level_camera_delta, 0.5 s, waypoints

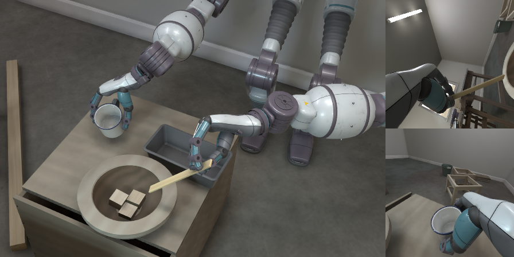R -205 1051 1052, -11 93 -36, -96 0 30, 74, tips 21 11 153, 30 105 155, 6 106 155. L 58 836 703, -43 38 -82, 78 61 -13, 0, tips 21 -47 153, 30 -67 154, 5 -67 154. Camera 1483, 4 71 70, 100 -5 0

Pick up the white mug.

R510504513543453496486t502529497i499481499m500490499 L500500500t500480492i499512495m501509495
